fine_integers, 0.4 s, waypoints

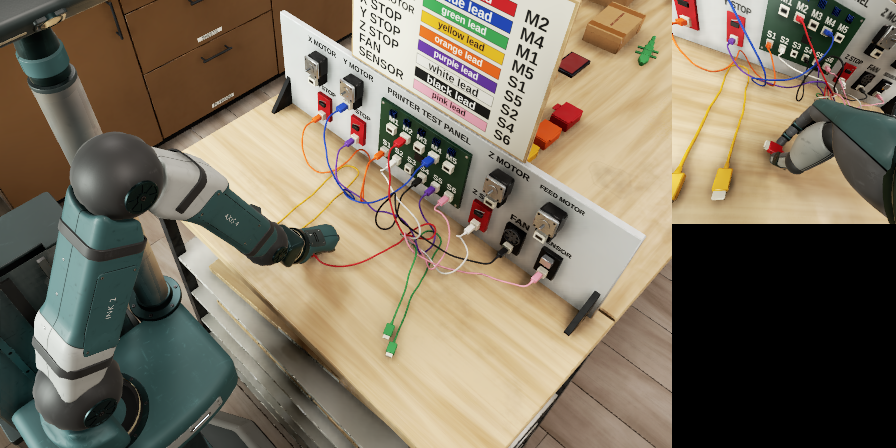R 3 482 15, -31 11 -95, 35 94 0, 4, tips 13 32 124, 16 60 125, 6 44 68. Base. Camera 557 28 1009, -45 42 -78, 69 73 -1
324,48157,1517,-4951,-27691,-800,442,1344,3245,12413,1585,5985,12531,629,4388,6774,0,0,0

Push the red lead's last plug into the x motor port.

777,48751,722,-7601,-24370,-2440,0,1545,3706,12321,1624,5640,12440,625,4389,6787,-3,0,0
